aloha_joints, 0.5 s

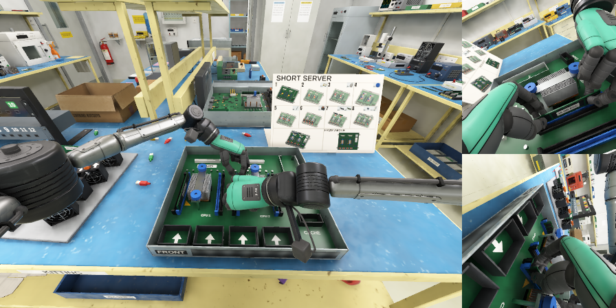R joints 99 54 -105 129 56 -32 -10, 443 -18 41, 52 7 -85, -2 100 6, 0, tips 15 40 124, 23 54 125, 9 54 125, -10 43 56, -22 42 51. L joints 91 20 -90 57 133 -69 -59, 549 -18 43, -26 -16 -95, -2 99 -16, 0, tips 15 -40 124, 22 -54 125, 6 -54 125, -10 -43 56, -22 -41 51. Torso joints 219. Base. Camera 160 0 431, 79 0 -62, 0 -100 0
[1.584, 0.348, -1.562, 1.003, 2.313, -1.207, -1.025, 0.00, 0.015, -0.040, 0.124, 0.022, -0.054, 0.125, 0.006, -0.054, 0.125, -0.010, -0.043, 0.056, -0.022, -0.041, 0.051, 1.726, 0.938, -1.824, 2.245, 0.976, -0.567, -0.172, 0.00, 0.015, 0.040, 0.124, 0.023, 0.054, 0.125, 0.009, 0.054, 0.125, -0.010, 0.043, 0.056, -0.022, 0.042, 0.051, 0.219, 0.000, 0.000, 0.000]

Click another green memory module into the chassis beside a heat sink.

[1.583, 0.347, -1.562, 1.000, 2.314, -1.207, -1.026, 0.04, 0.015, -0.037, 0.124, 0.022, -0.057, 0.125, 0.006, -0.057, 0.125, -0.010, -0.043, 0.056, -0.021, -0.041, 0.051, 1.728, 0.939, -1.823, 2.247, 0.979, -0.567, -0.173, 0.04, 0.015, 0.037, 0.124, 0.023, 0.057, 0.125, 0.009, 0.056, 0.125, -0.010, 0.043, 0.056, -0.021, 0.041, 0.052, 0.219, 0.000, 0.000, 0.000]
